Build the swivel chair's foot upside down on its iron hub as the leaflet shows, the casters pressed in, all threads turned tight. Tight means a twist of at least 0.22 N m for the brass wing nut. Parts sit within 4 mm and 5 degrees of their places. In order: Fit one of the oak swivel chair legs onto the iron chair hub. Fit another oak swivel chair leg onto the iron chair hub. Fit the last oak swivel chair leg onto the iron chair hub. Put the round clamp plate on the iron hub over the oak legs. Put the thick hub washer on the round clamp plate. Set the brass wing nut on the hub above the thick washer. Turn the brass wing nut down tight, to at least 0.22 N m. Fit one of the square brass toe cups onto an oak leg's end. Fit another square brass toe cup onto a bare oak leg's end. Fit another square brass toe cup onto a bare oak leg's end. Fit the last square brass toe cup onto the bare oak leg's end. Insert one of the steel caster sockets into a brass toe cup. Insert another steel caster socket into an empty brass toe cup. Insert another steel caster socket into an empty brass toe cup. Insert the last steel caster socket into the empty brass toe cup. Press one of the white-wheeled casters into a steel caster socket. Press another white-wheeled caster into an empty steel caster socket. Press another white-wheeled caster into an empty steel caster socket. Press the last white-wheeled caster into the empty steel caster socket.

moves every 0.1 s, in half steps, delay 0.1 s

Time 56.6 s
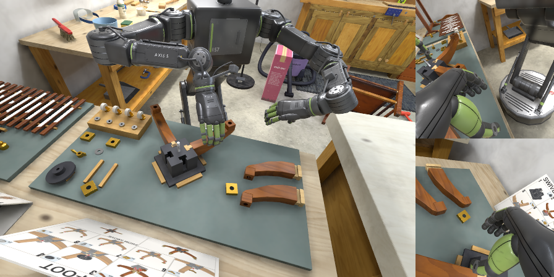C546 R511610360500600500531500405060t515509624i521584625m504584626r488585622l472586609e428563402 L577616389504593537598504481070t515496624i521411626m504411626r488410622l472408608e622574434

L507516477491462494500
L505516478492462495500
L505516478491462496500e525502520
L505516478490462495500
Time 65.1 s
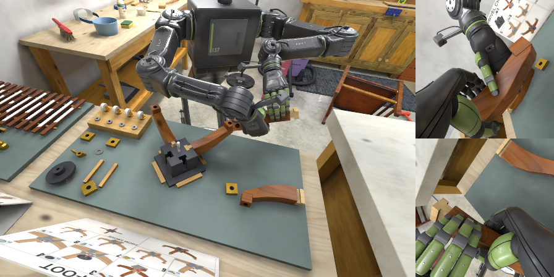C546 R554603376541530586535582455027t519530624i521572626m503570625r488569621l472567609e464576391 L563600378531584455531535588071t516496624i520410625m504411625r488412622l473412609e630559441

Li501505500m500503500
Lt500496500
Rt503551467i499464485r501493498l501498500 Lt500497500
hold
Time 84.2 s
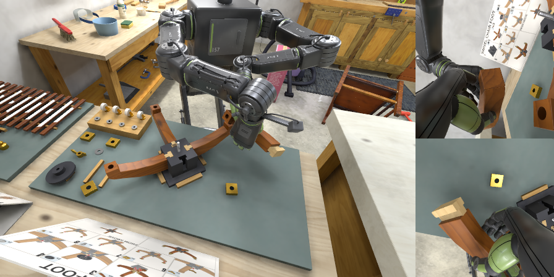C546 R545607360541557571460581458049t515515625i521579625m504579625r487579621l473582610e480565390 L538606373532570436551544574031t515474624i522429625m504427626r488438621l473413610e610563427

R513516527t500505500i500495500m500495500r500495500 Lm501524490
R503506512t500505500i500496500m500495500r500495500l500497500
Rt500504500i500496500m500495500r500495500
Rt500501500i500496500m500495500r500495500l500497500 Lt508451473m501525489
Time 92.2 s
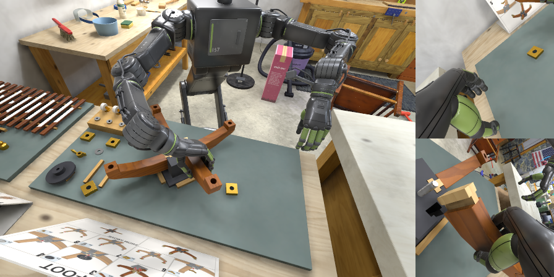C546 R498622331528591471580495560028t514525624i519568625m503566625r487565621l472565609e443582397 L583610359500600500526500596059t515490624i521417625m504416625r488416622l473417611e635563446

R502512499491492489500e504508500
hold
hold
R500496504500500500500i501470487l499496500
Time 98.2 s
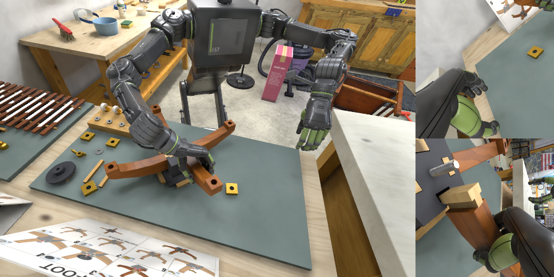C546 R499627329527584454579508560027t516525624i520568625m504566625r487564621l472563609e436586401 L583610359500600500526500597059t515490624i521417625m504416625r488416622l473417611e635563446

R500510504
Rt504554469l499500500
R501498502
hold
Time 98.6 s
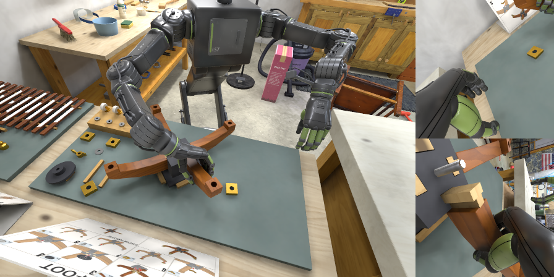C546 R499629330527584454579508561027t516525624i520568625m504566625r487564621l471563609e436587401 L583610359500600500526500596059t515490624i521417625m504416625r488416622l473417611e635563446

hold
R499502503495500496500
R498510504490498495500
R498522504490498495500
R499532503e497512507
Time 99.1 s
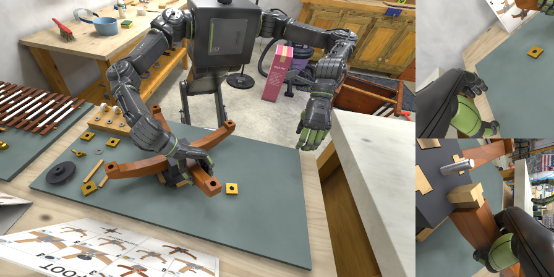C546 R499632330530581450579508561027t516525624i520568625m504566625r487564621l471563609e434589403 L583610360500600500526500596059t515490624i521417625m504416625r488416622l473417611e635563446

R499538503498500497500t503554469i500469487m501484493l501501500
R499536503
R502530503
R502520503l501498500
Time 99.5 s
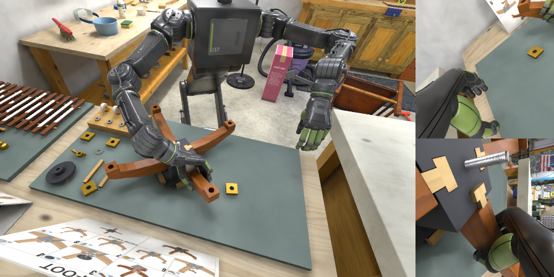C546 R499640330531581449579508561027t515525624i518568625m504566625r487564621l472564609e435592404 L583610359500600500526500597059t515490624i521417625m504416625r488416622l473417611e635563446

R501508502498500501500
Rt501544480i502476491m501487495r501494498
Rt499516496i501492498m501496499r500498499l500501500
Rt500499500i500501500m500501500r500501500l500502500
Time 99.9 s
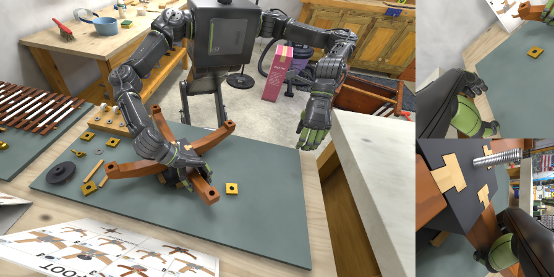C546 R499641330530581449579508560028t515524624i519568625m504566625r487564621l473563609e435593404 L583610360500600500526500597059t515490624i521417625m504416625r488416622l473417611e635563446

Rt500497500i499503500m500503500r500503500l500504500
Rt500496499i499505500m500505500r500505500l499506500
Rt500490499i501512500m500511499r500511500l500513500
Rt500493500i502510501m500508500
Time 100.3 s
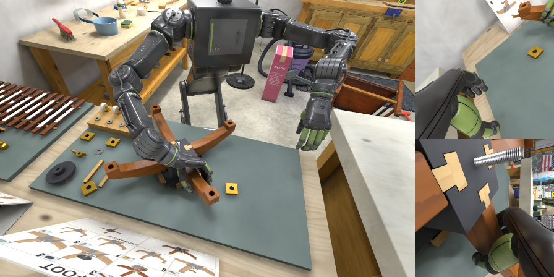C546 R499641330530580449579508561040t515519624i518575625m504573625r487571621l472571609e435593404 L583610359500600500526500596059t515490624i521417625m504416625r488416622l473417611e635563446

Rt500497500i503503500m500504500l500508500
R499492503i502497500r501502500l500503500
R499474503t500502500i501496500
R501454502
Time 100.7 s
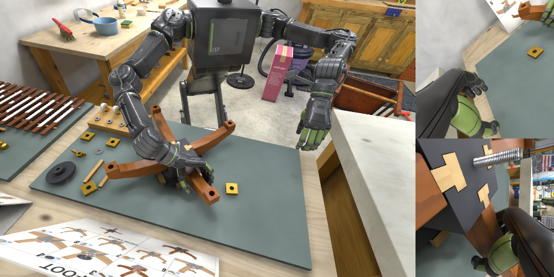C546 R499639330531580449579508560046t515516624i521577625m504577625r488577621l472579609e435592404 L583610359500600500526500596059t515490624i521417625m504416625r488416622l473417611e635563446

R501446502
R499450503
R499468503
R501486502
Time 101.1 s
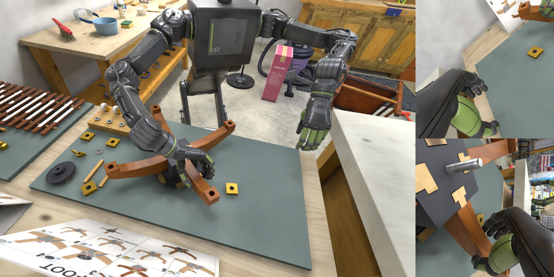C546 R499630330531580449579508560045t515517624i521576625m504577625r488577621l472579609e433589403 L583610360500600500526500596059t515490624i521417625m504416625r488416622l473417611e635563446

hold
Rt500501500
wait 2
Rt500499500i500501500
Rt500493502i501509502m500504501r500494499l500499500
Rt500483501i502519501m501514501r500478488l503484497
Rt500476500i502522500m502523501r501467468l506465482
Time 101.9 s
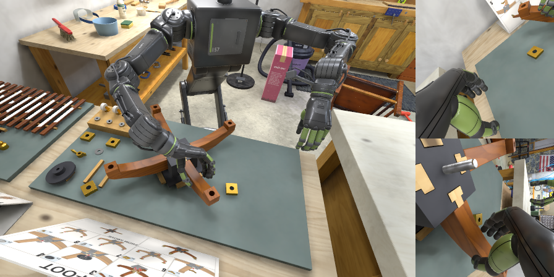C546 R499630330531580449579508560053t515513625i521582627m504579626r488573620l472578609e433589403 L583610359500600500526500596059t515490624i521417625m504416625r488416622l473417611e635563446

Rt500478497i502520497m502524499r502472454l506462460
Rr502486462l504478457
Rr501497481l500495471
Rl500501491
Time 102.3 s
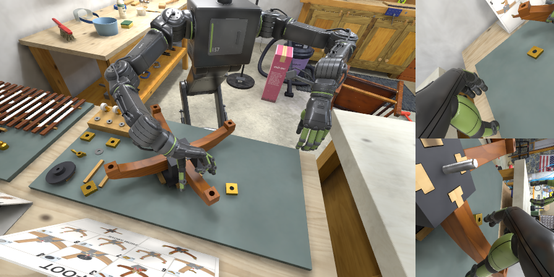C546 R499630330531580449579508560096t515489623i523605624m506605625r490540572l479537567e433589403 L583610359500600500526500596059t515490624i521417625m504416625r488416622l473417611e635563446

Rt500499500r500500498l501500498
Rt500501501i500499501m500499500r500500496l501501498
R489488505502506499500t500518502i500488501m500488500
R474476507505514497500t500517501i500486501l500501498
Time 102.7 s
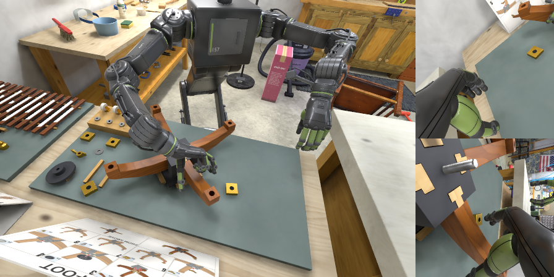C546 R499630330530580449579508560096t515489623i523604625m506605625r490540568l479539561e432588403 L583610359500600500526500596059t515490624i521417625m504416625r488416622l473417611e635563446

R456462509510522494500t500513500i500487500m501488500e459482521
R443452510513530491500t500509500i500489500m501488500e449476528
R433446510513534491500t500507500i500488500m500488500
R433446510512534490500t500507500i500489500m500488500
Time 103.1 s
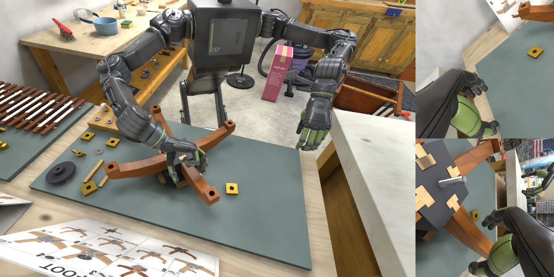C546 R488622331525583450590500544065t515508625i523586625m507588625r490540566l479539559e422584409 L583610360500600500526500596059t515490624i521417625m504416625r488416622l473417611e635563446

R434450509512534490500i500495500m500495500
R434454509515536490500t500504500i500497500m500495500
R434462511515536490500t500503500
R434468511513534491500t500501500m500499500
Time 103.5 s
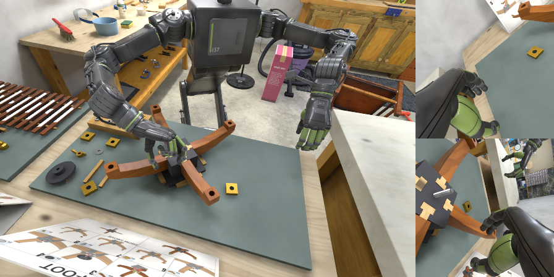C546 R473612333519586453598489519050t515514624i523578625m506579625r490540566l479539559e412579418 L583610359500600500526500596059t515490624i521417625m504416625r488416622l473417611e635563446

R434476509513534491500t501514498i500492499m500493498r500501498l500500499
R434482509513534491500t500502500i500499500m500498500r500500499l500499500
R435488510513534491500t501514498i500494499m500494499r500500498l500500499
R435492510513534491500t499495501i500504501m500504501r500500501l500500501
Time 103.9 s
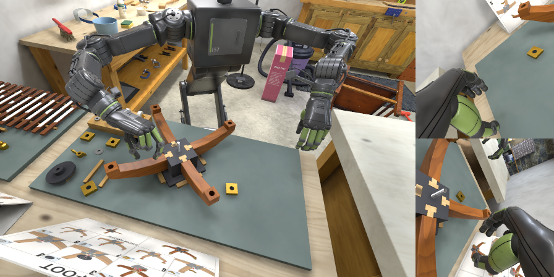C546 R458608335513590457598482492039t516521624i523574625m506574625r490540565l479539559e404575426 L583610359500600500526500596059t515490624i521417625m504416625r488416622l473417611e635563446

R434496509515536490500i500503500
R434496509515536490500t499492501m500504501
R433498510513534491500
R433496510513534491500
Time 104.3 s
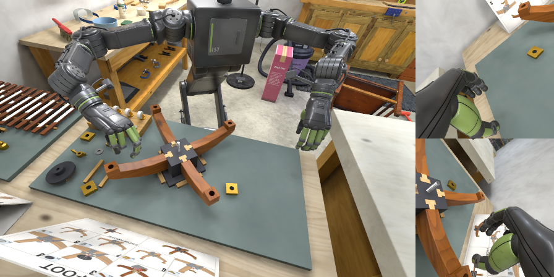C546 R443607337509593464590477464045t515517625i523577625m506577625r490540566l479539560e399571434 L583610359500600500526500596059t515490624i521417625m504416625r488416622l473417611e635563446

R432496508513536491500
R434498509513536491500
R434498509513534491500
R433498510513534491500
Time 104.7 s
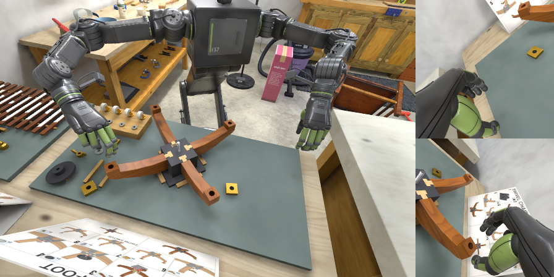C546 R429608339508596472576476439046t515517625i523577625m506577626r490540566l479539560e396567440 L583610359500600500526500596059t515490624i521417625m504416625r488416622l473417611e635563446

R432500508513534491500
R433506510513534491500
R434514509513536491500
R433520510513536491500
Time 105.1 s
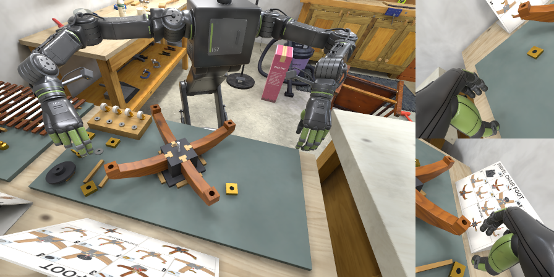C546 R413609341508598480556478420046t515517625i523577625m506577626r490540566l479539560e395565443 L583610359500600500526500597059t515490624i521417625m504416625r488416622l473417611e635563446

R433530510513534491500
R433542510513534491500
R432550508513536491500
R432556508513536491500
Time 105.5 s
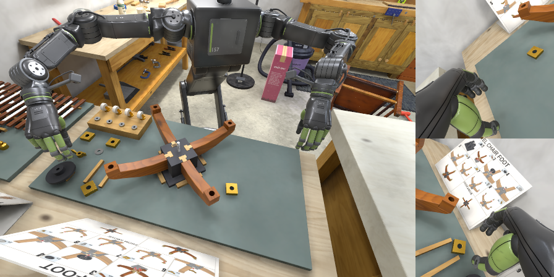C546 R399617343511599487531484406046t515517625i523577625m506577626r490540566l479539560e395565444 L583610359500600500526500597059t515490624i521417625m504416625r488416622l473417611e635564446

R433560510513534491500
R433562510513534491500
R442554509512532492500
R452542507510526494500
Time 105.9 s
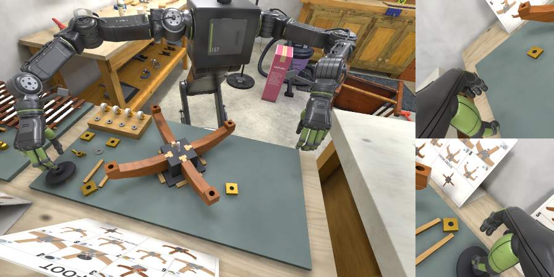C546 R384630345516599494505493400046t515517625i523577625m506577626r490540566l479539560e396569440 L583610359500600500526500596059t515490624i521417625m504416625r488416622l473417611e635564446

R470524505505516497500
R490508504
hold
R502496503
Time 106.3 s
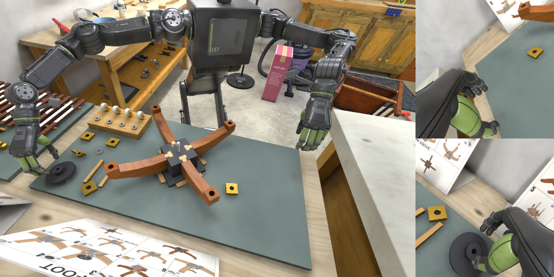C546 R378635345518598495495496400046t515517625i523577625m506577626r490540566l479539560e397571439 L583610359500600500526500596059t515490624i521417625m504416625r488416622l473417611e635564446

hold
R503506505
R504522510501500502500
R505530511
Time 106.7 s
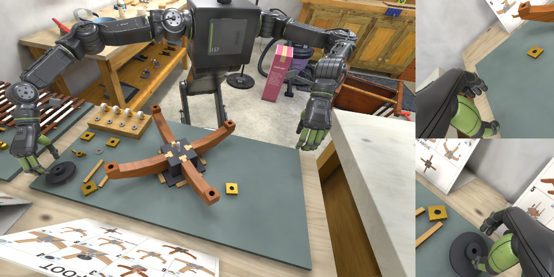C546 R379637346518598495495496400046t515517625i523577625m506577626r490540566l479539560e397571439 L583610359500600500526500596059t515490624i521417625m504416625r488416622l473417611e635564446

R504530510501500502500t500503500m500498500
R503526508t500507500i500496500m500495500
R503522505m500495500
R502514503t500505500i500496500m500494500
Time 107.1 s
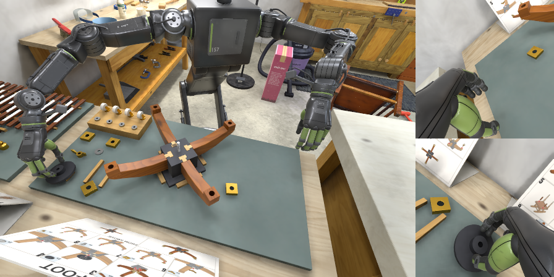C546 R379644347517599496495497400039t515521625i523575625m506574626r490540566l479539560e397573439 L583610359500600500526500596059t515490624i521417625m504416625r488416622l473417611e635564446

Rt500505500i500496500m500494500e502500492
R499498503t500504500i500496500m500494500
Rt500504500i500496501m500500499
Rt500500499i500496500m500501499
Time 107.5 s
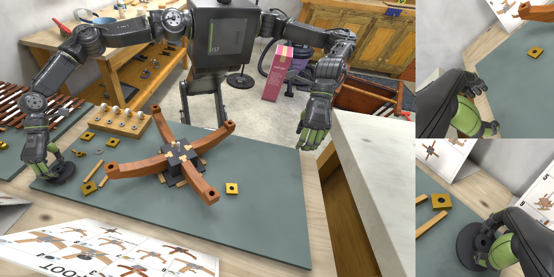C546 R379645347517599496495497400030t515525625i523570625m506569626r490540566l479539560e398573438 L583610359500600500526500596059t515490624i521417625m504416625r488416622l473417611e635563446

Ri500495500
Rt500507498i500497499m500495499
Rt501517496i499494498m500491498r500500497l500500498
Rt502520495i499493498m500491497l501500497
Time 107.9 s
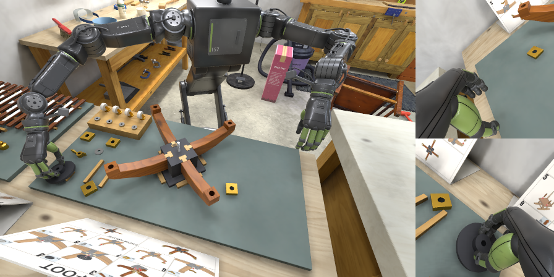C546 R379645347517599496495497400028t515526624i524567625m507569625r490540566l478539559e398573438 L583610359500600500526500596059t515490624i521417625m504416625r488416622l473417611e635563446

R503494501r500500497
R503478501i499493498r500500497l501501497
R506454501500498500500m499491497r500500497
R519428504498490501500t502520494i499491497m499489496r500500497l500500498
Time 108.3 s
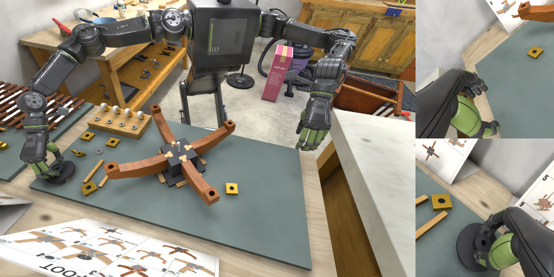C546 R379642347517599497496497400027t515527624i524567625m506569625r490540562l479540555e397571439 L583610359500600500526500596059t515490624i521417625m504416625r488416622l473417611e635563446

R543412508497476502500t502523493i499490497m499488496r500500497l500500498
R559406510497466502500t503524492l500500498
R563408510497462502500r500501497l500501498
R566414510497462502500m500487495l500501498
